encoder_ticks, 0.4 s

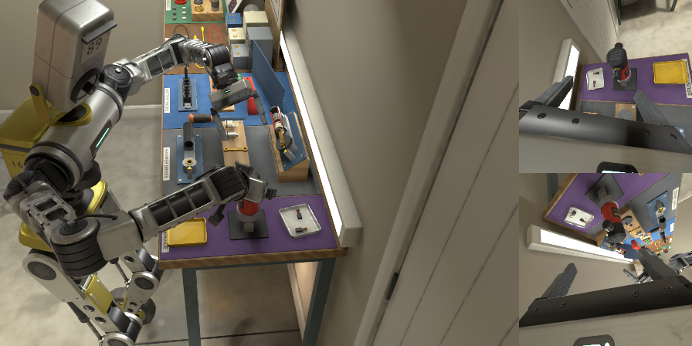R joints 117 41 -107 91 -37 54 137, 494 -52 291, 9 73 -67, -99 16 4, 110. L joints 66 71 -44 126 -86 65 -35, 431 186 264, 49 -56 -67, -86 -19 -47, 110. Torso joints 427. Base. Camera 646 -914 1144, -11 72 -68, 98 19 4
3379,2512,828,3078,1623,2661,3605,110,2799,2860,1553,3478,1075,2793,1647,110,427,0,0,2048

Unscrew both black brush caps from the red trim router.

3278,2477,872,2968,1701,2693,3533,79,2691,2918,1566,3475,1150,2630,1489,76,427,0,0,2048
